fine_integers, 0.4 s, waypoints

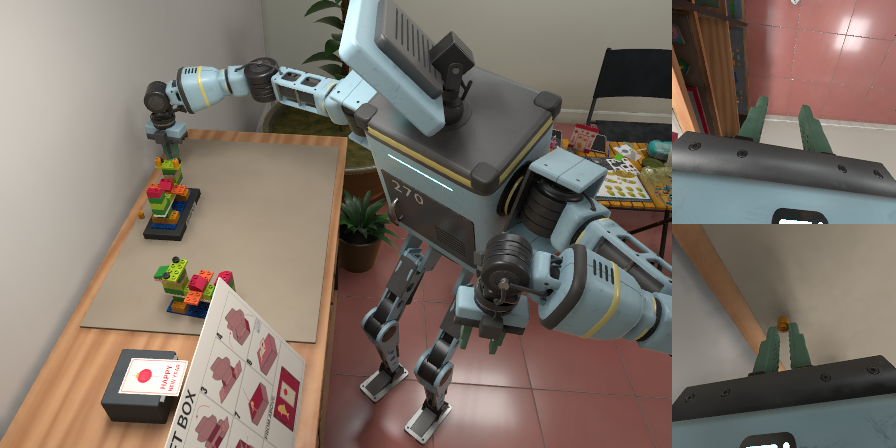R 333 -785 41, 0 1 -100, -52 85 1, 13. L 340 301 203, 0 0 -100, -56 83 0, 40. Base. Camera 885 479 963, -52 -52 -68, -71 70 1
33318,-78517,4093,-8546,30196,105,1335,33996,30066,20316,9144,-30046,-16,3965,0,0,0

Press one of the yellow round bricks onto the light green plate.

33344,-78483,3818,-8550,30189,101,1034,34021,30077,20316,9143,-30046,-18,3912,8,5,2
